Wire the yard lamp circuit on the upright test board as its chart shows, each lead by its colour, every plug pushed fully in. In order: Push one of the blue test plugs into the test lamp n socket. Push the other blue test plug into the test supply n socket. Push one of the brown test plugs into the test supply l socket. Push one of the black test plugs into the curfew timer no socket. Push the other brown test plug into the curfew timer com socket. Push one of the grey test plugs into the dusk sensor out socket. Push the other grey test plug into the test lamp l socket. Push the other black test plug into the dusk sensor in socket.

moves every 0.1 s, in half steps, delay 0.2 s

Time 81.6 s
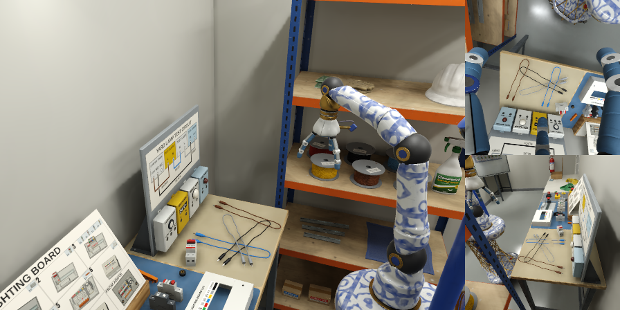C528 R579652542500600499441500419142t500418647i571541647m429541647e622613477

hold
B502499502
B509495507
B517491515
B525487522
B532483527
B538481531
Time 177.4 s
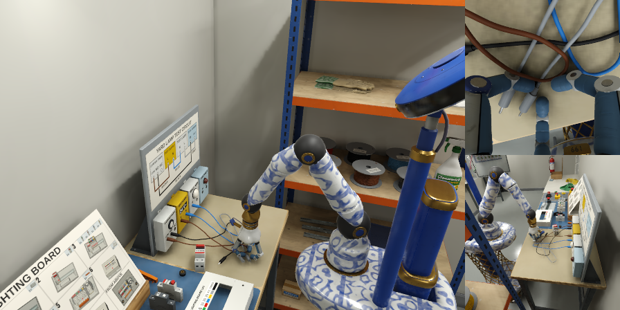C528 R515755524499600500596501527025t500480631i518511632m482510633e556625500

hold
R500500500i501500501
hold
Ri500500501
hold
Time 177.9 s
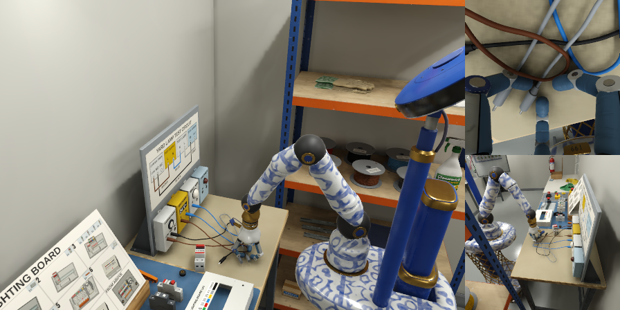C528 R515755524500600500596500527028t500478634i519511633m482510633e556625500

Rt500503500i498499500m503499500
Rt500506499i495497500m505498500
Rt500506499
Rt500505499i495497500m505497500
Rt500499500i495497500m504497500
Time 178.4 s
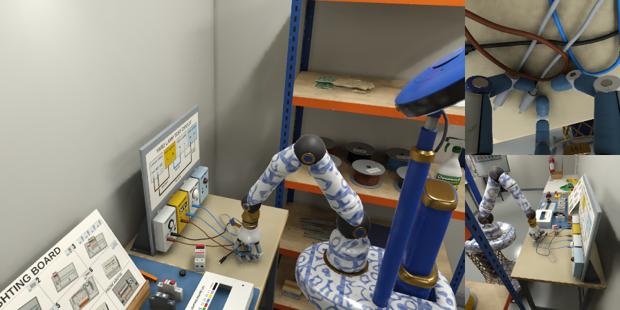C528 R515755524500600500596500527021t500481633i517510633m485509633e556625500

Ri495497500m504497500
Ri495497500m505497500
Ri495497500m505497500
Ri495497500m505497500
Ri495497499m505497499
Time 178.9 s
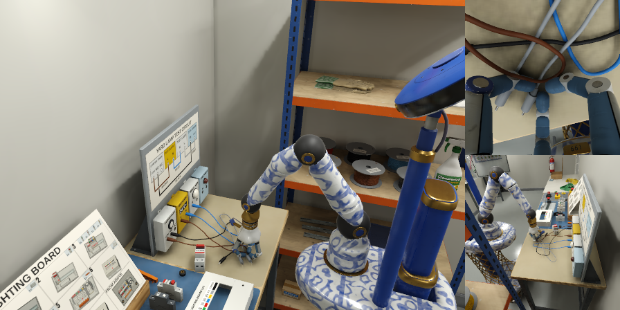C528 R515755524500600500596500528013t500481633i511506633m490506633e556625500

Ri495497499m505497499
Ri495497499m505497499
Ri494497499m506497499
hold
Ri493497498
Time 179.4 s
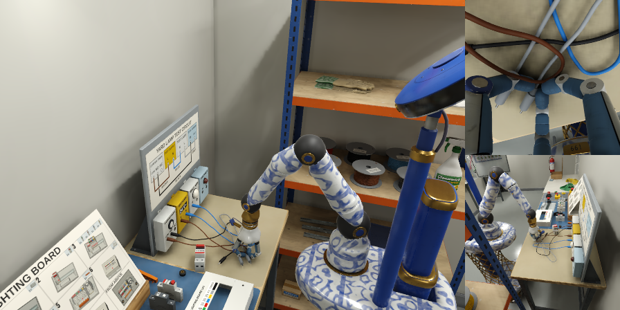C528 R515754524500600500596500528006t500481633i507503634m494503634e556625500

Rt500510495i488494490m512494490
Rt500517489i479489479m521489479
Rt500521485i474486470m527487469
Rt500516489i477489476m523488475
Rt500512492i481491482m520490481
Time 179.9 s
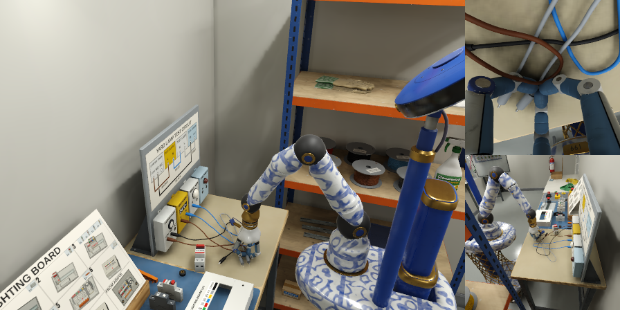C528 R515754524500600500596500528001t500485632i505501633m495501634e556625500

Rt500509495i485494488m516493487
Rt500506497i488495491m513494491
Rt500503499i492497495m509496494
Rt500503499i493498496m508497495
hold
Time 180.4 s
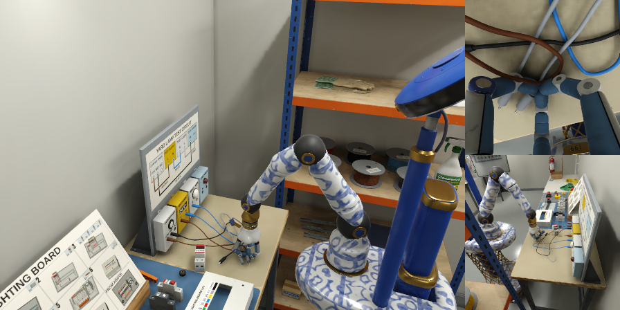C528 R515755524500600500596500528001t500485632i505501633m495501634e556625500

hold
hold
R504500499500498500500
R508498501500496500500
R514498502500492500500
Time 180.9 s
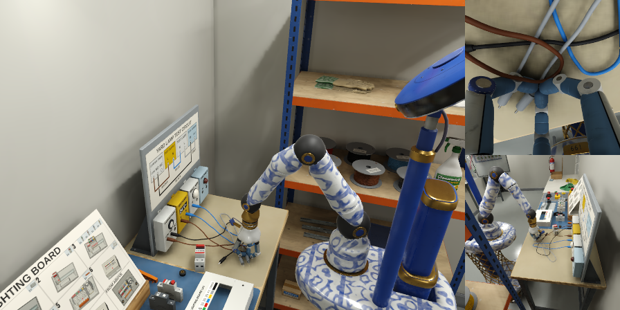C528 R515754524500600500596500528001t500485632i506501634m495501634e556625500

R518500501500488500500i492498495
R522500500500486500500
R522498500500486500500
R518498499500490500500
R510500500500494498500
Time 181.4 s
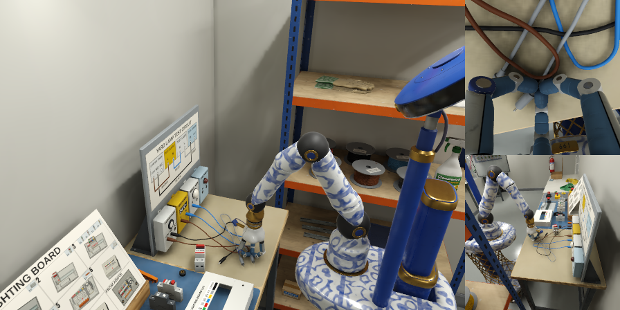C528 R520754524500600500593500537002t500485632i506501634m495501635e558624501

hold
hold
hold
Rt500503499i494499496m507498495
Rt500499499i502503498m499503497
